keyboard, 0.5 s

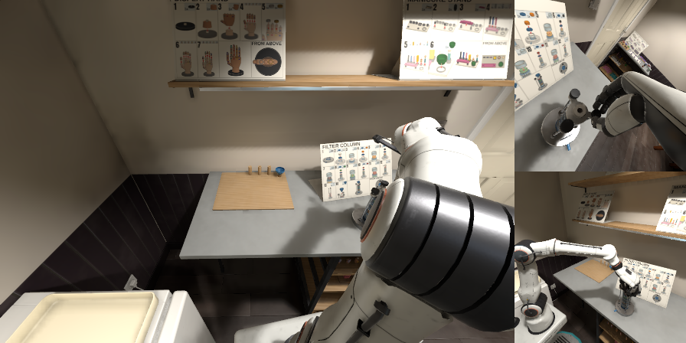R 541 439 481, 1 100 1, 95 -1 31, 17, tips 22 49 176, 34 87 178, 9 87 178, -14 61 79, -31 59 72. Base. Camera 1553, 0 57 82, 100 0 0

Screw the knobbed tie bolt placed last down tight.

> d1 w2 e41 x15 thumb 0 1 0 index -1 -1 0
